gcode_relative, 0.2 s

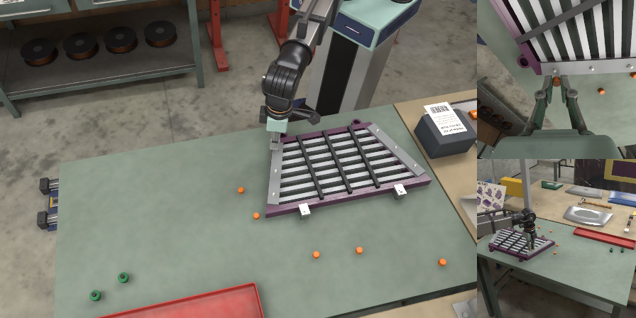R 619 224 76, 0 0 -100, 80 59 0, 14. Base. Camera 1166 628 965, -40 -40 -82, -70 71 -1

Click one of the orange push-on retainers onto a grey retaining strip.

G91 G1 X-1.3 Y1.5 Z-1.4 A0.0 B0.0 C0.0 S0.0
